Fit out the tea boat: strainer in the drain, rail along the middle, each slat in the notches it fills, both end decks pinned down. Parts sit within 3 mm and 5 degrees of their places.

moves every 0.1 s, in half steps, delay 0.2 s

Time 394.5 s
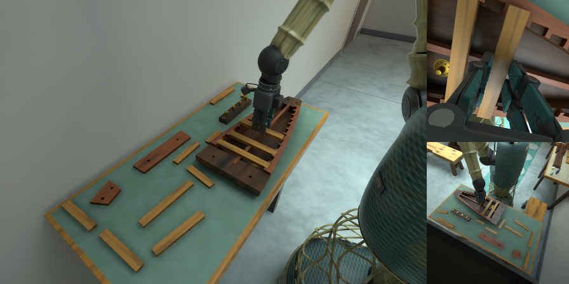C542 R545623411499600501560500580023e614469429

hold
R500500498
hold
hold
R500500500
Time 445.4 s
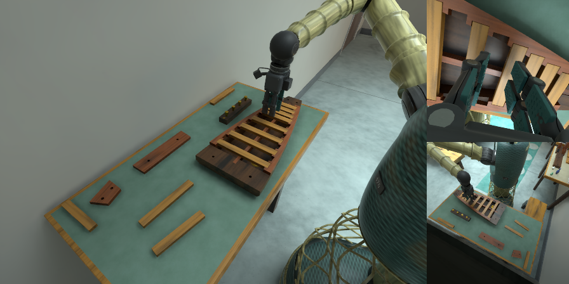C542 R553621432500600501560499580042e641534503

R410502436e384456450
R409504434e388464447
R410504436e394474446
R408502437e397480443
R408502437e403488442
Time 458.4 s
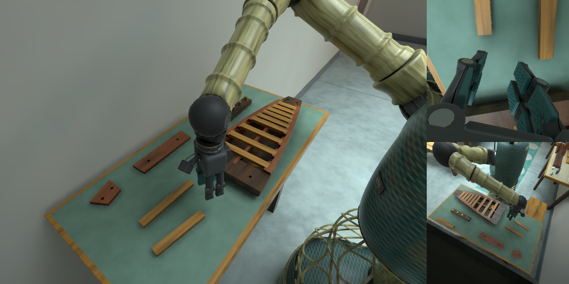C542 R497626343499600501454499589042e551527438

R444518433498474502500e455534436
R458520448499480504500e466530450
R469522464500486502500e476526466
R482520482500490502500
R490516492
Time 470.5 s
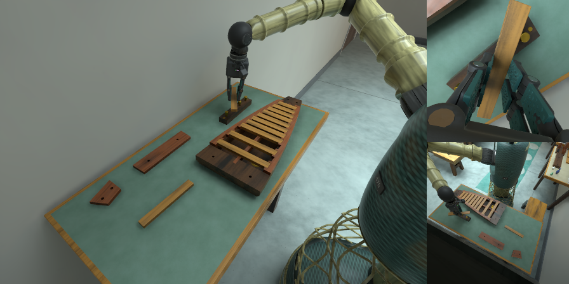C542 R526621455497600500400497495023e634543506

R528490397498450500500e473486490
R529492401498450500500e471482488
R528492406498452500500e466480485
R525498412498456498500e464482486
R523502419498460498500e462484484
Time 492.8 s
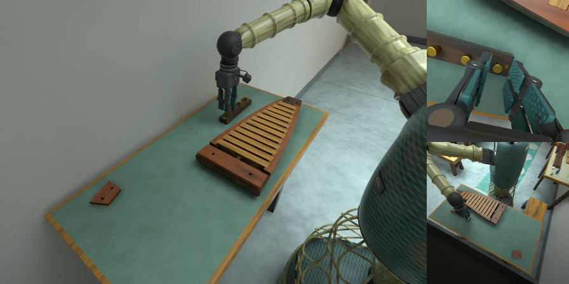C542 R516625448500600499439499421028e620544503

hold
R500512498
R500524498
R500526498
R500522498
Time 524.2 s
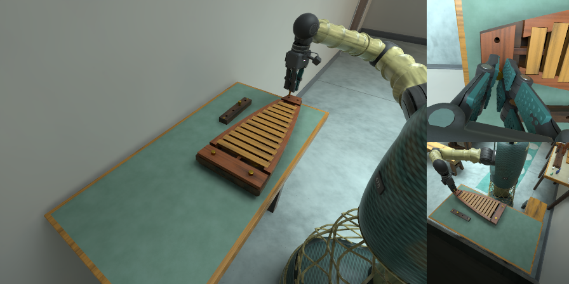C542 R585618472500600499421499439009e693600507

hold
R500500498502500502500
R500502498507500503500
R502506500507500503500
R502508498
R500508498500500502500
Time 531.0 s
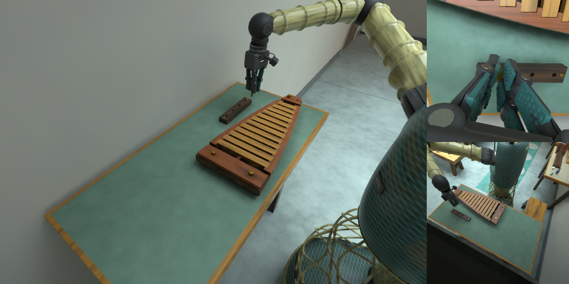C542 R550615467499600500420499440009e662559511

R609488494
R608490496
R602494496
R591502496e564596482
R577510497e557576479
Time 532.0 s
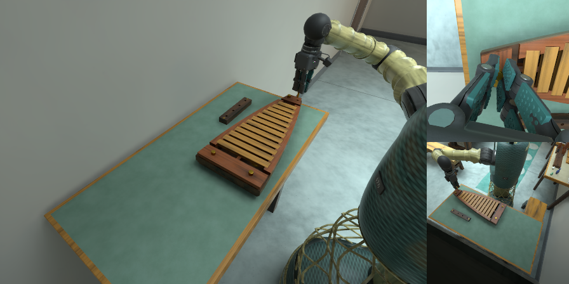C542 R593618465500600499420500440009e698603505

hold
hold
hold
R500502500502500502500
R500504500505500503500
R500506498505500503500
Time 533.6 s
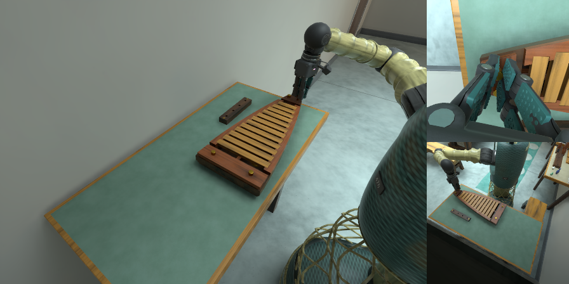C542 R593624465499600502420500440009e700605504

R500510500
R500510498
R500508498
R500506500
hold
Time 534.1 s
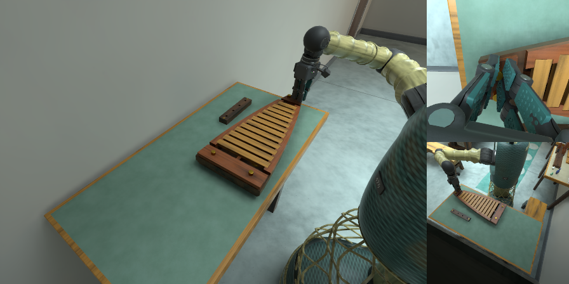C542 R593626465499600502420500440009e701606504

hold
R500500498
hold
hold
R500500500
hold
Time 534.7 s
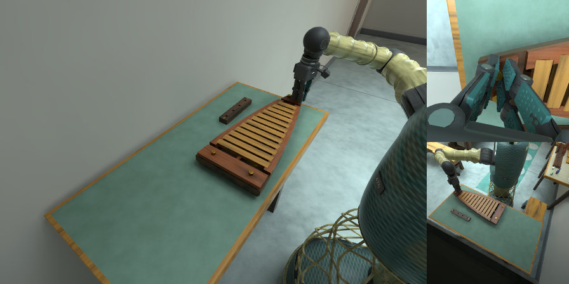C542 R593626465498600502420500440009e701606503

hold
R500500498
hold
R500500498500500500512
hold
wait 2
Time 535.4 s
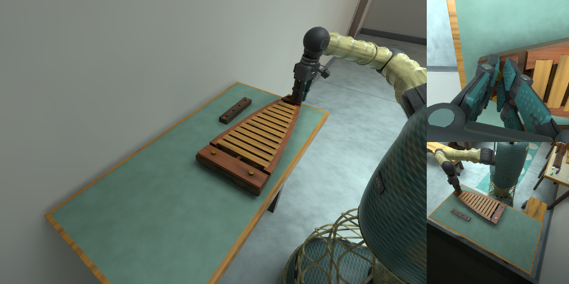C542 R593626465499600502420500440021e701606504

R500496500
R500484500
R500468500
R500442498
R500418498500500500540
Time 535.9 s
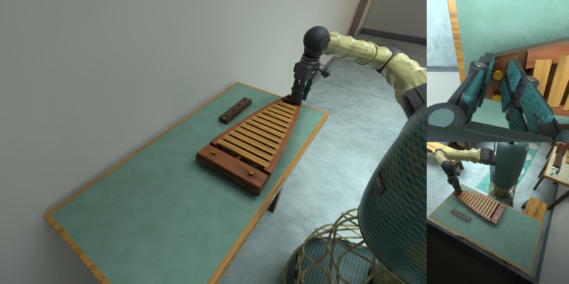C542 R593623465498600502420500440021e700605504

R500404498500500500540
R500406500500500498540
R500430498500500498540
R498458498500500500524
R500470500
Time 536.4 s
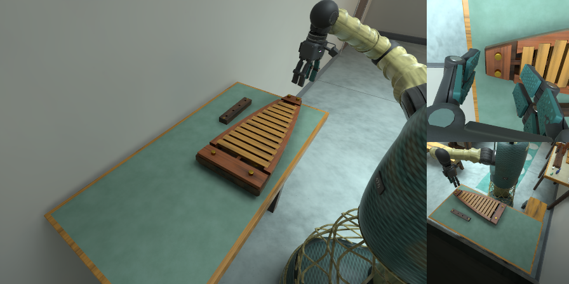C542 R593600465498600502420500440078e693595508

R500470500
R500468498e495468503
R498470498e498464502
R500472498e498468502
R500476498e495476503
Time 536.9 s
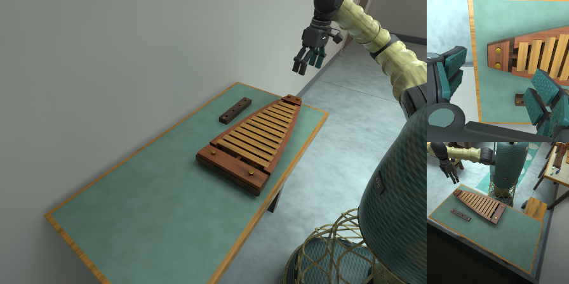C542 R593593465498600502420500440090e692589508

R500482498e497484503
R500490498e496490501
R500496498e498496500
Re498500500
hold
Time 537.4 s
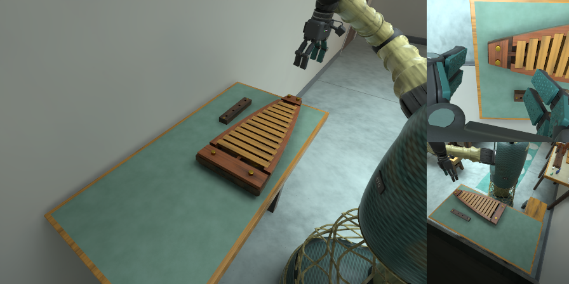C542 R593588465498600502420500440090e691586509

hold
hold
hold
hold
hold
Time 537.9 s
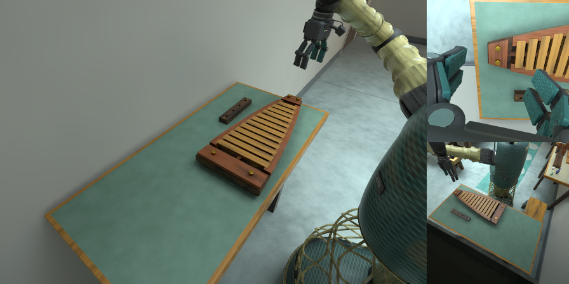C542 R593588465498600502420500440090e691586509

hold
hold
hold
hold
hold
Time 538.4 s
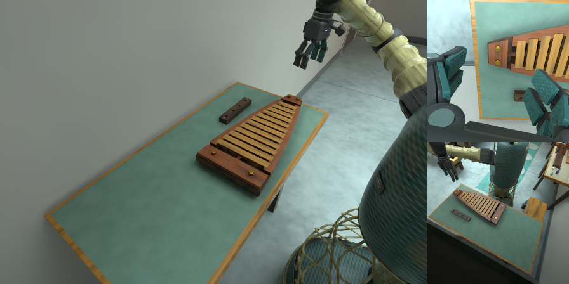C542 R593588465498600502420500440090e691586509

done
